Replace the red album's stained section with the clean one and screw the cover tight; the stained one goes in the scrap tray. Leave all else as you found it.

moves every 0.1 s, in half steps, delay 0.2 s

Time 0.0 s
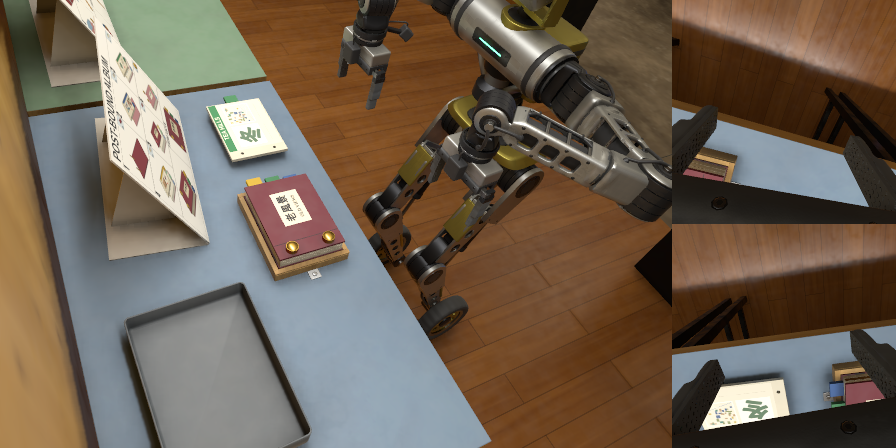C549 R539681500500600500551500414110e524632570 L585685427500600500551500414110e652641404

hold
B504500500
B513500499
B525500499
B538500498
B548500497
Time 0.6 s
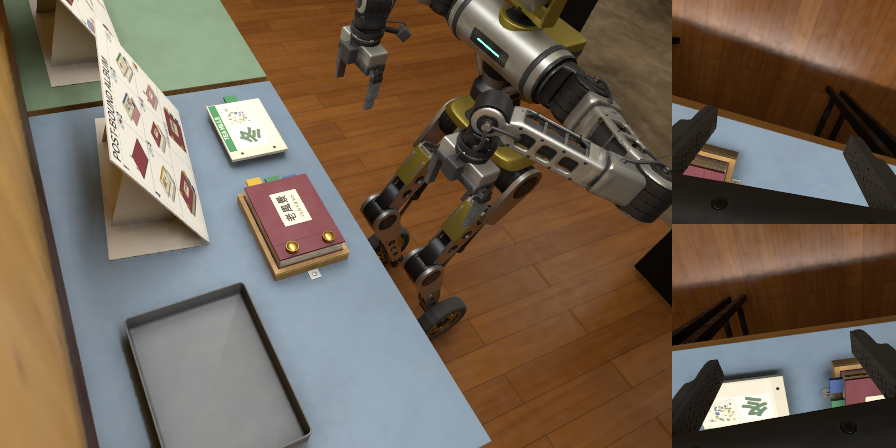C549 R533681497500600500551500414110e519632568 L578685423500600500551500414110e648641401

B556500497
B561500497
B563500497
B563500497
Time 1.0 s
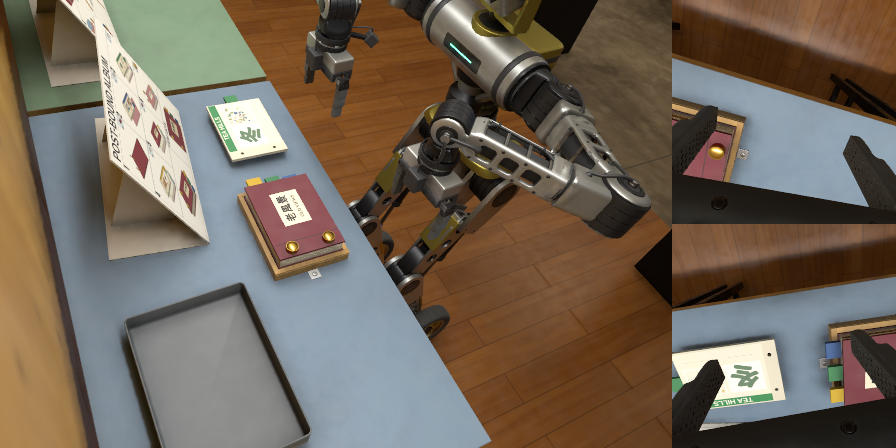C549 R514681486500600500550500413110e499632557 L559685413500600500550500413110e626641389

B560499497
B555499497
B547500497
B537500498
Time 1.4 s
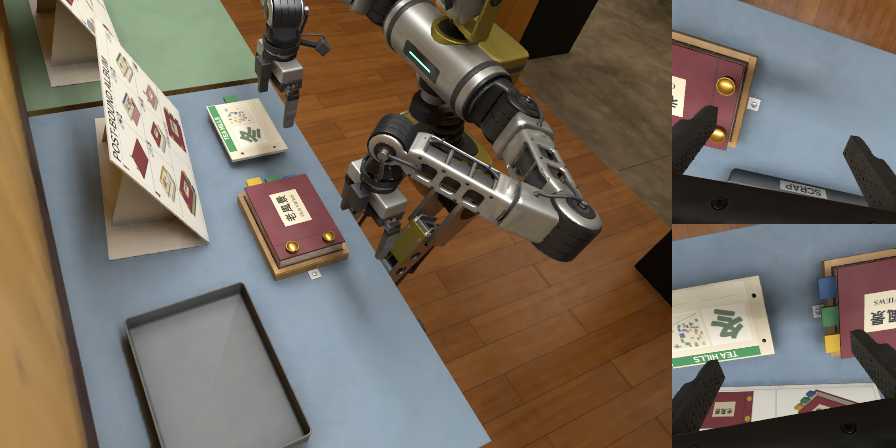C549 R488681473500600500549500413110e477632545 L532685399500600500549500413110e602641376

B525500499
B512500499
hold
hold
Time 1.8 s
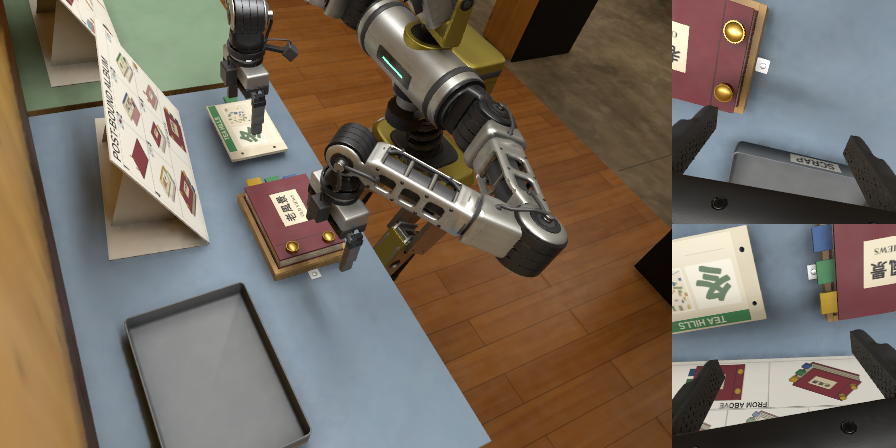C549 R479682469500600500549500413110e466632540 L523685394500600500549500413110e591641370

hold
hold
hold
hold
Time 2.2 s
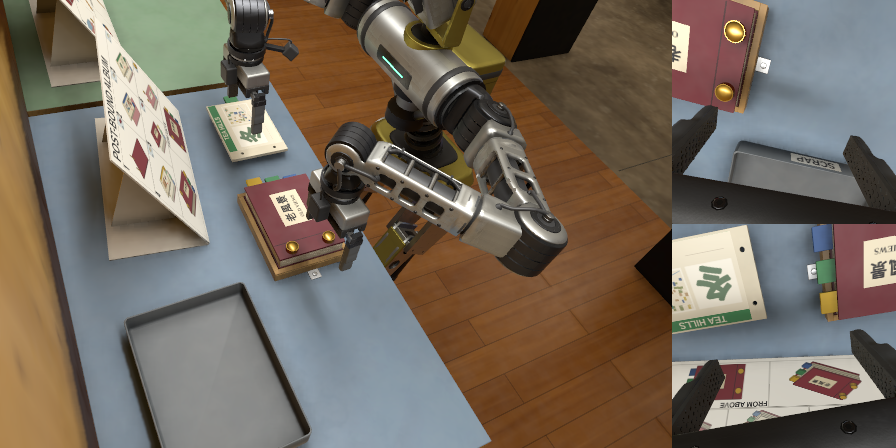C549 R480681469500600500549500413110e467632540 L524685395500600500549500413110e591641370

R500500500500546500500 L500500500500546500500
R500500500500592500500 L500500500500592500500
R500500500500610500500 L500500500500610500500
R501500502500604500494e506480503 L500500500500610500500e500502500
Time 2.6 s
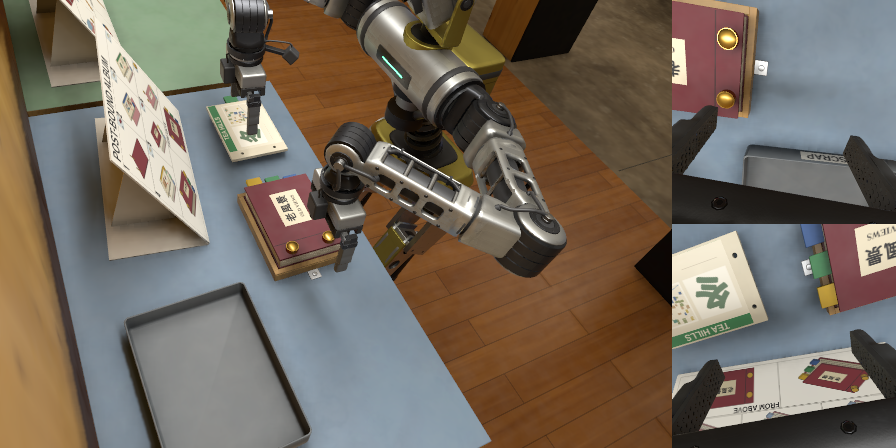C549 R480681469500600500517500401110e467631540 L524685395500600500517500401110e591642370

R501504513500572500500 L500500500500610500500
R501510530500538500490 L501500502500604500493
R500516546500526500500 L500508509500570500500
R499518560500530500487 L504516519500536500486
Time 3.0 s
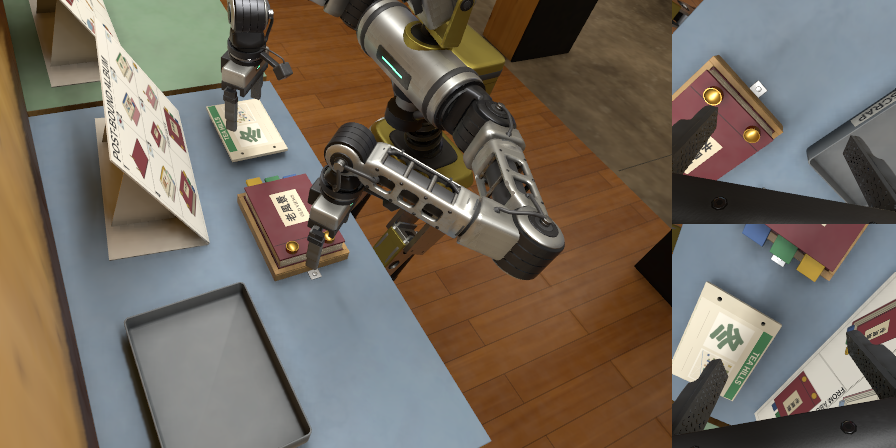C549 R480682472500600500462500407093e468629543 L524685395500600500440500420103e591643370

R500520569500534500500 L505524529500524500500
R501522571500536500488 L506532540500526500485
R501522571500536500500 L509538545500530500500
R500522569500536500488 L510540547500532500484e487506501
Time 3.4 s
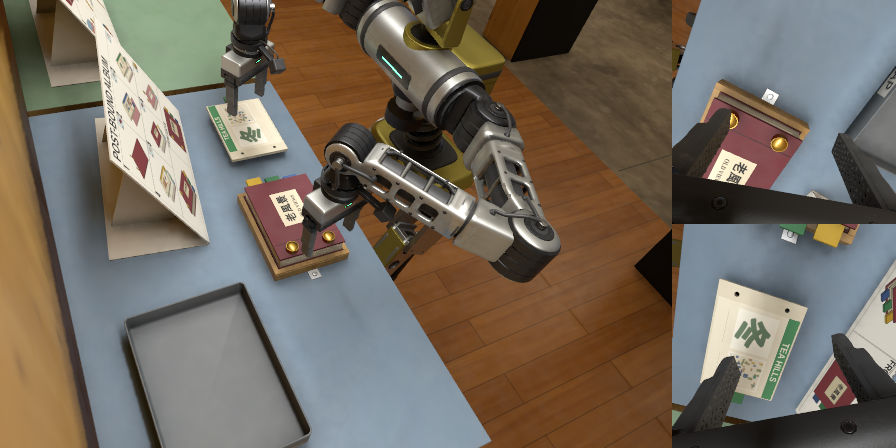C549 R480687486500600500441499420068e469632558 L525690401500600500422500437074e590645370

R501522571502536499500 L510542550500534500500e484506500
R501524571502536499488 L509542548500534500486e484506500
R502522568500534500500 L509538545500532500500e479508503
R500518562500532500495 L507532542500528500494e481512499
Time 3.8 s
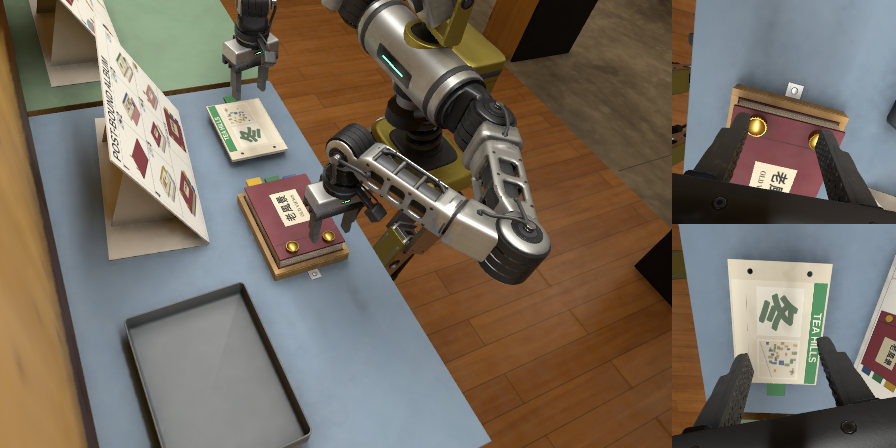C549 R480692502500600500421500439044e473637574 L527699411500600500409500459044e586647370

R500514548502526499500 L507526533500522500500
R501512534502518499500 L503520521501514502500
R501506518 L501510511501506502500
R498500505500502500500 L501502502500502500500
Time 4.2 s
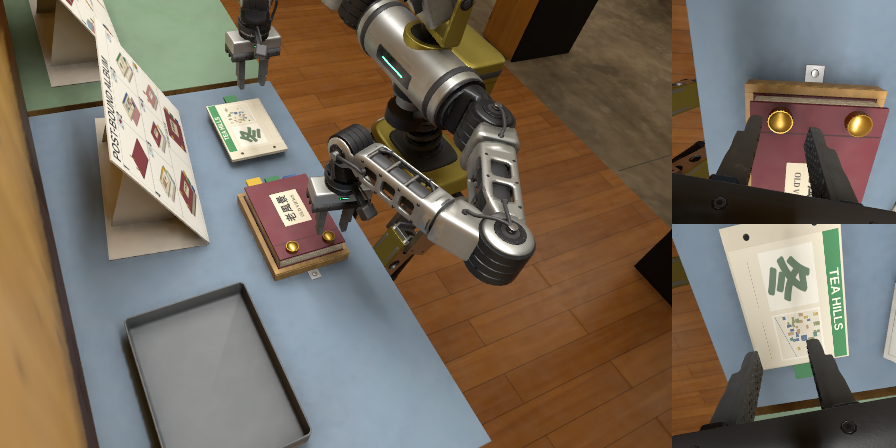C549 R481695513500600500410500456039e479641585 L529705419500600500403500475038e582649370

hold
hold
L500516500
L500532500
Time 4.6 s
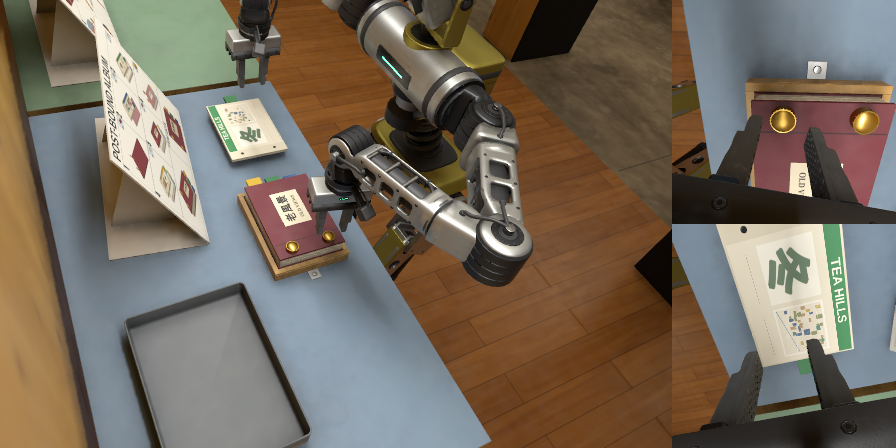C549 R480695513500600500410500457039e480641586 L529705419500600500403500476038e582649370

L500538500
L500532500
L501520502
hold
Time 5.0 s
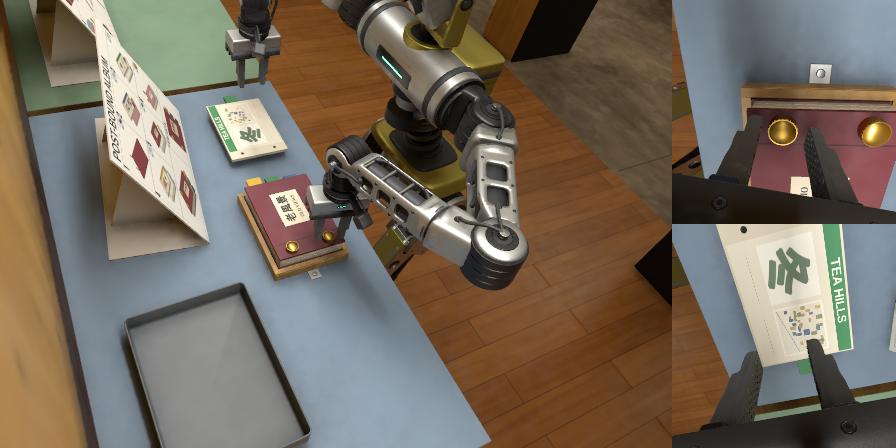C549 R480695513500600500410500456039e480641585 L529713419500600500403500475038e582652370

L500500500
L500498500500500500478
hold
L500500500
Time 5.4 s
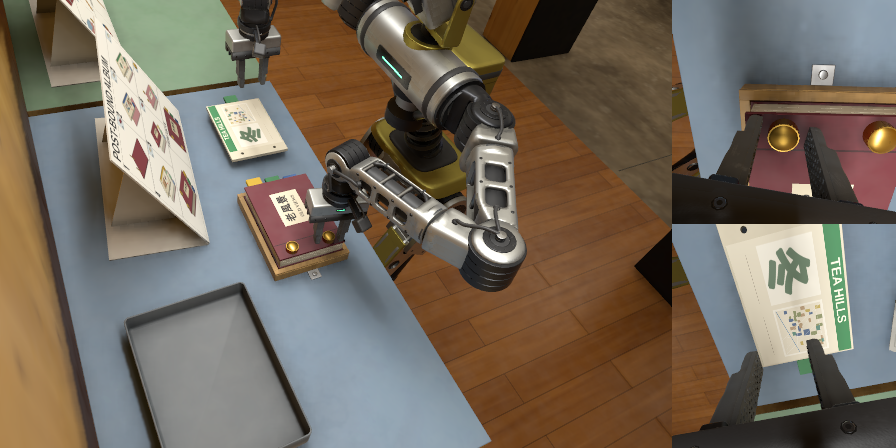C549 R480695513500600500410500456039e480641585 L529713419500600500403500475026e582653370

hold
L500500500500494500500
L500500500500458500500
L500500500500420500500
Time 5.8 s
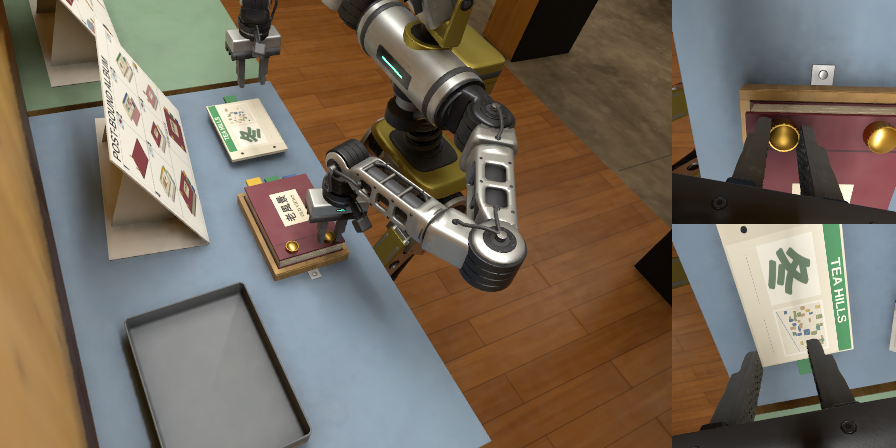C549 R480695513500600500410500456039e480641585 L529713419500600500405500470023e582653370

L500500500500402500500e499496498
L497500499500400500500
L497500499500400500500
L497500499500400500500
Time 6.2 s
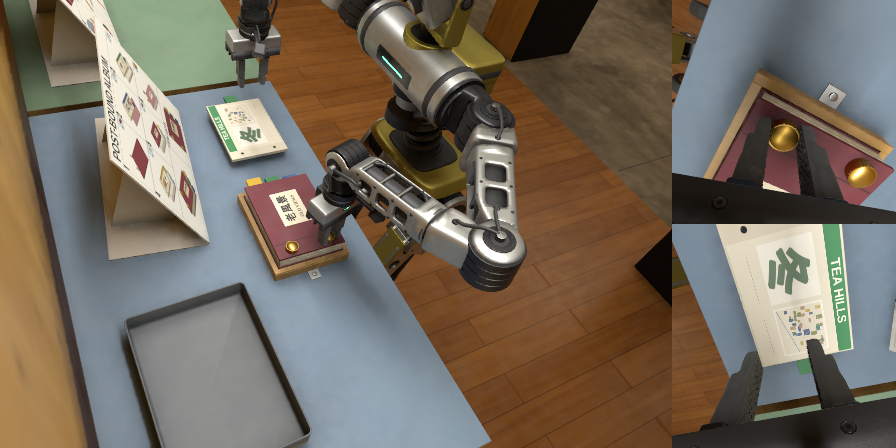C549 R480695513500600500410500456039e480641585 L529713419500600500448500415023e582653370

L500500500500398500500
L499500498500398500500e502500499
L499500498500400500500
L499500498500400500500
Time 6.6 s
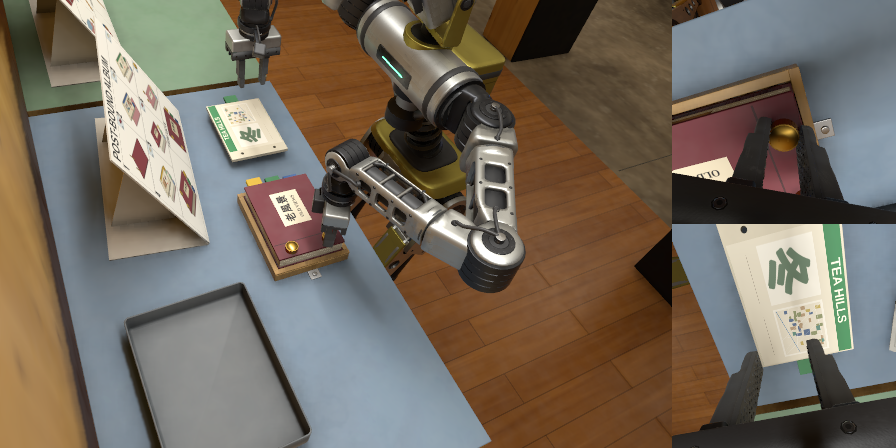C549 R480695513500600500410500456039e480641585 L529713419500600500512500401023e582654370

L499500498500400500500
L499500498500398500500e500498500
L499500498500398500500
L499500498500400500500
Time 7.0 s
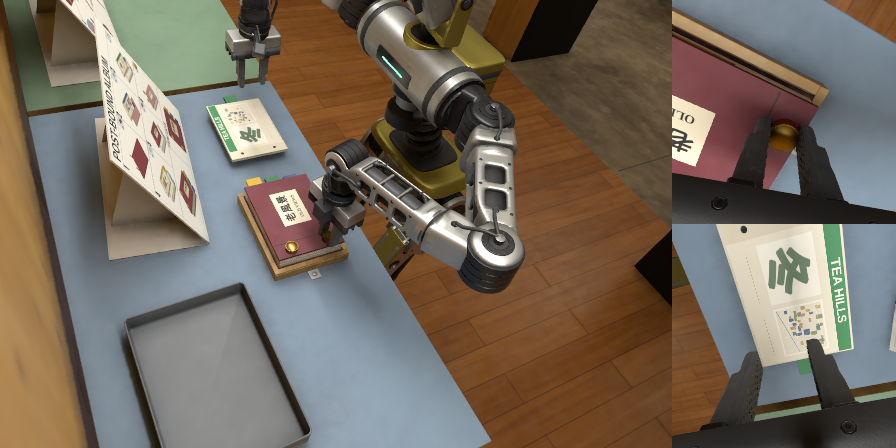C549 R480695513500600500410500456039e480641585 L529713419500600500577500436023e582654370

L499500498500400500500
L499500498500398500500e500496500
L501500497500398500500
L501500497500406500500
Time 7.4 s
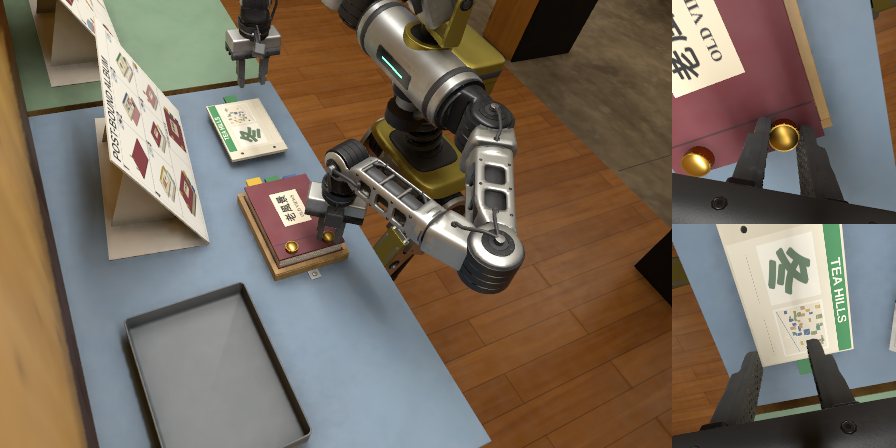C549 R480695513500600500410500456039e480641585 L529713419500600500599500516023e582654370

L501500497500442500500
hold
hold
hold
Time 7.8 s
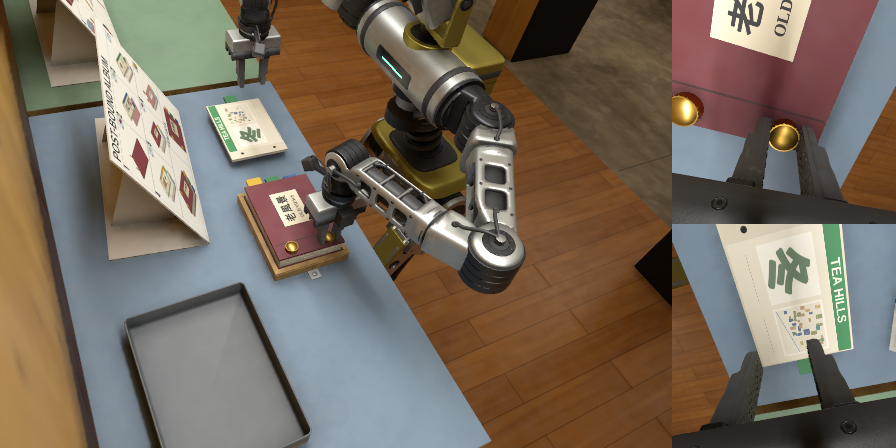C549 R480695513500600500410500456039e480641585 L529713419500600501587500549023e582654370

L502500499500500500513
hold
hold
L500500500
L500500500500526500500
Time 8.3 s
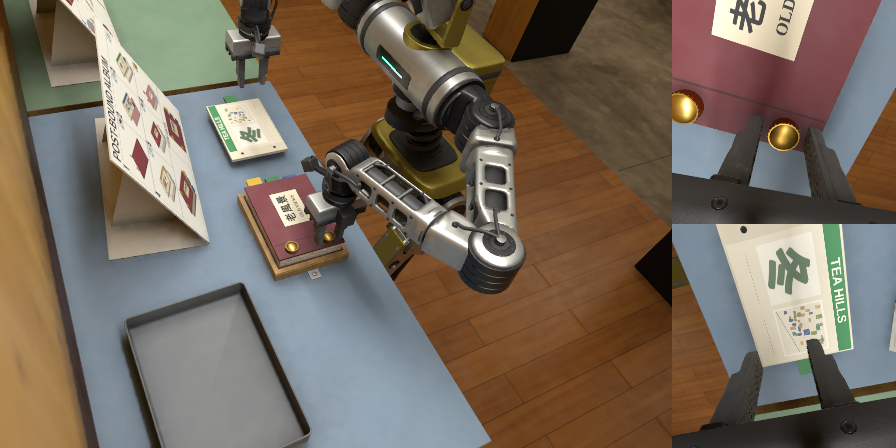C549 R480695513500600500410500456039e480641585 L529713419500600500587500550036e582654370

L500500500500568500500
L500500500498598501500
L500500500498610501500e497496502
L500500500500610500500
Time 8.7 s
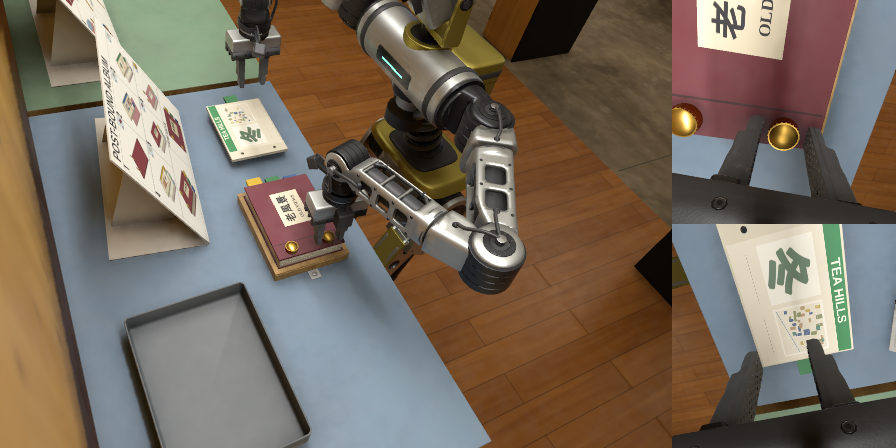C549 R480695513500600500410500456039e480641585 L529713419500600500598500518036e582655370

L500500500500610500500
L500500500500610500500
Re502500499 L500500500499610498500e496492500
L500500500499610498500
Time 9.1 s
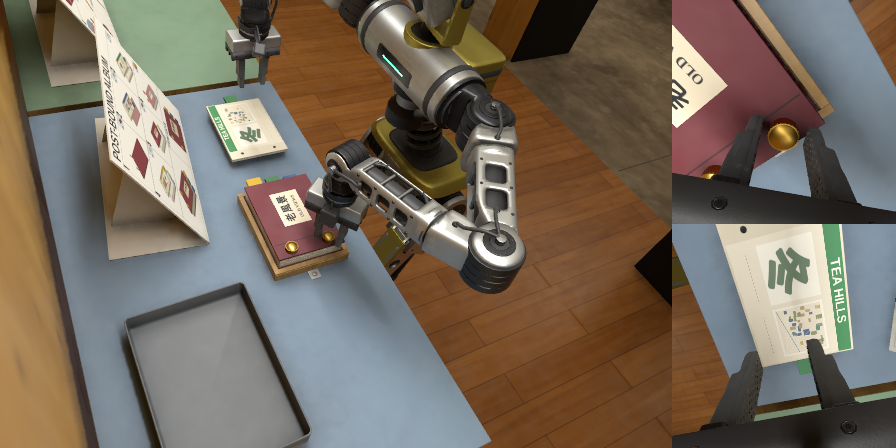C549 R480695513500600500410500456039e480641585 L529713419500600500580500440036e582654370

R500500500 L498500501500610500500
L500500500500610500500
L500500500500610500500e499492498
L500500500500610500500
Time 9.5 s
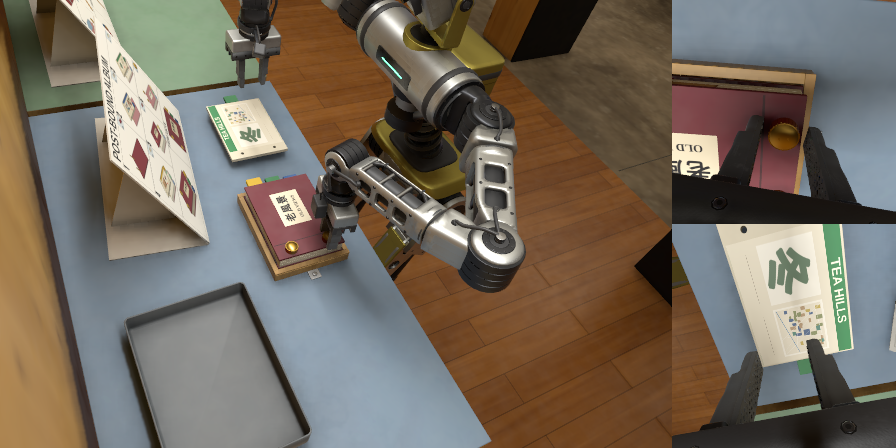C549 R480695513500600500410500456039e480641585 L529713419500600500499500400036e582654370

L500500500500610500500
L500500500500610500500
L500500500500610500500
L500500500500610500500e499496498
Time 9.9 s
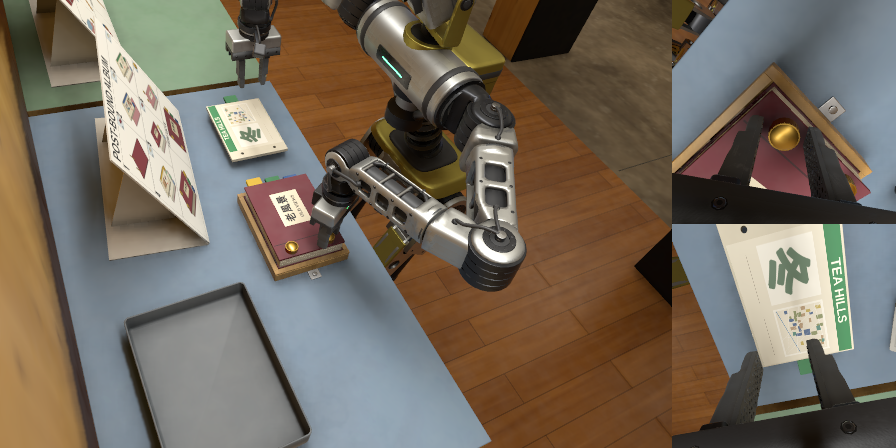C549 R480695513500600500410500456039e480641585 L529713419500600500433500426036e582653370

L500500500500610500500
L500500500500610500500
L500500500500610500500
L500500500500610500500e499496498
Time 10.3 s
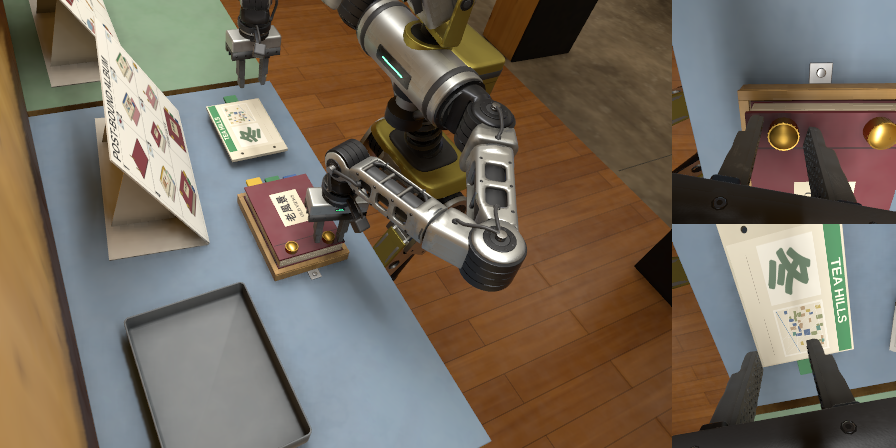C549 R480695513500600500410500456039e480641585 L529713419500600500400500500036e582653370

L500500500500610500500
L500500500500610500500
L500500500500610500500e499496498
L500500500500610500500
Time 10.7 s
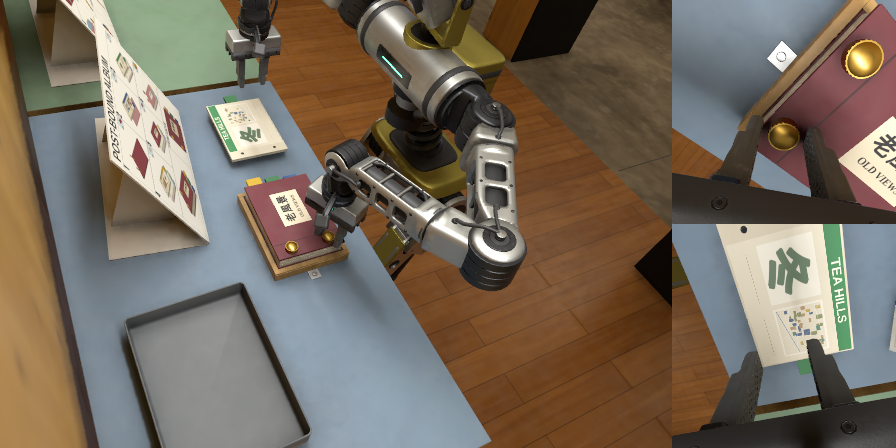C549 R480695513500600500410500456039e480640586 L529713419500600500432500573036e582652370

L500500500500610500500
L500500500500610500500
Re502500499 L500500500501610502500e502494499
L500500500501586502500
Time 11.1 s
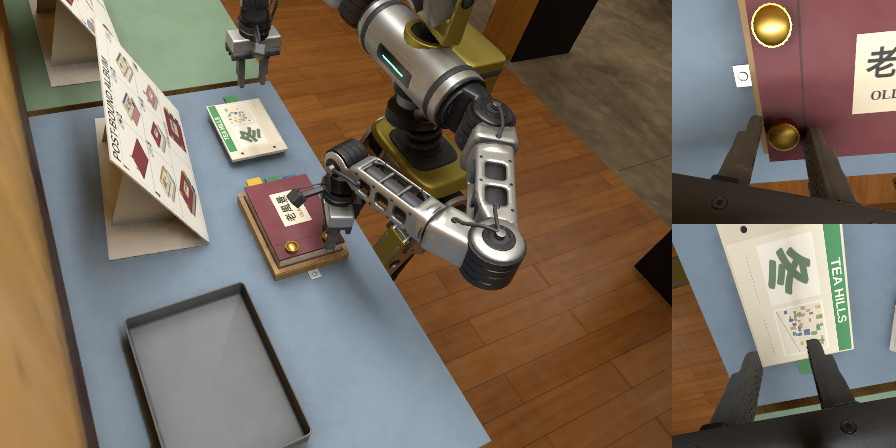C549 R480695513500600500410500456039e480640585 L529713419500600500519500598036e581652370

L500500500500542500500
hold
L500500500
hold
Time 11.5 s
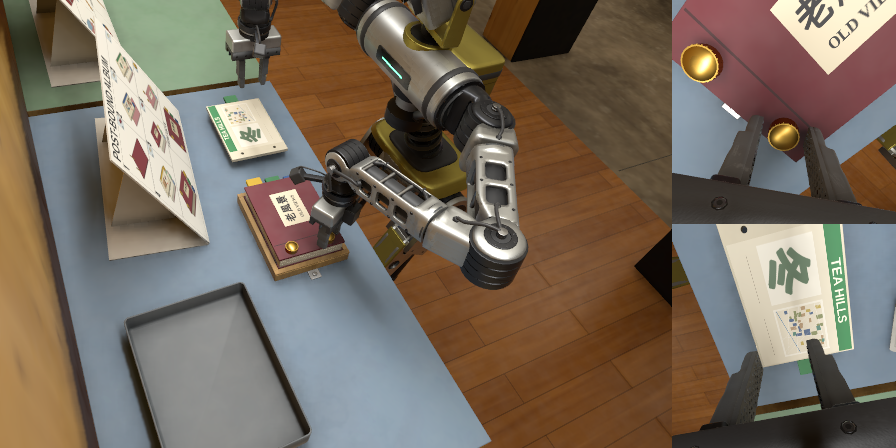C549 R480695513500600500410500456039e480640586 L529713419500600500555500583036e581651370

L500500500500498500479
hold
L500500500500500500500
hold
L500500500500476500500
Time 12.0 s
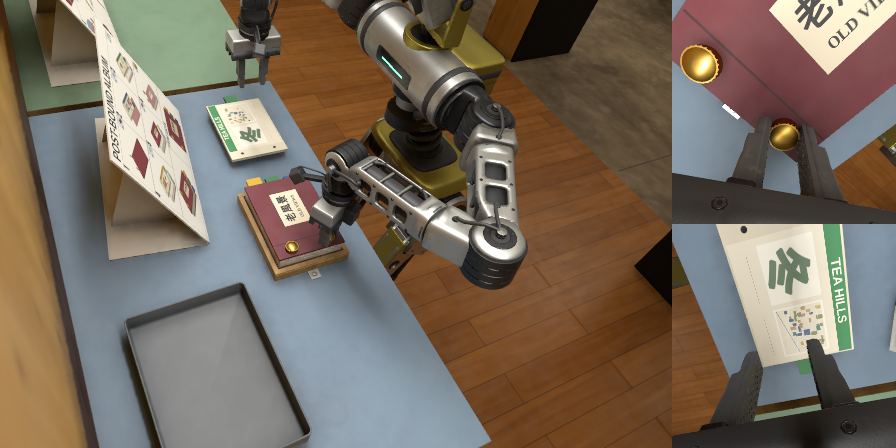C549 R480695513500600500410500456039e480640585 L529713419500600500554500584023e581651370

L500500500500432500500
L500500500500400500500
L500500500500390500500e502498499
L500500500500390500500
